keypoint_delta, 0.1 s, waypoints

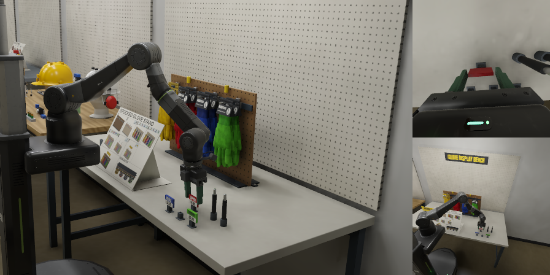R -20 664 1653, 6 100 4, 59 0 -81, 65. Base. Camera 718, 1 25 97, 100 -4 0

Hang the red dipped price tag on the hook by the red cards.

R501500500528500460470500540 B500500500
